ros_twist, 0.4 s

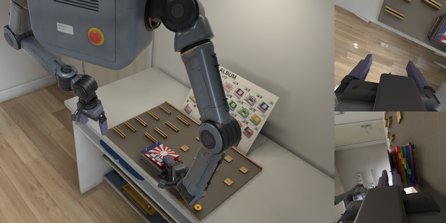R 129 -223 75, 67 73 -15, -7 -14 -99, 15. L 93 84 165, 17 -3 -99, -22 -98 0, 94. Base. Camera -803 -502 1053, 76 24 -60, 36 -93 8

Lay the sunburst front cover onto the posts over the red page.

right_twist: {linear: {x: -0.038, y: -0.039, z: 0.005}, angular: {x: 0.00, y: 0.00, z: 0.00}}
right_gripper: {position: 0.015}
left_twist: {linear: {x: 0.000, y: 0.000, z: 0.000}, angular: {x: 0.00, y: 0.00, z: 0.00}}
left_gripper: {position: 0.094}
cmd_vel: {linear: {x: 0.000, y: 0.000}, angular: {z: 0.000}}
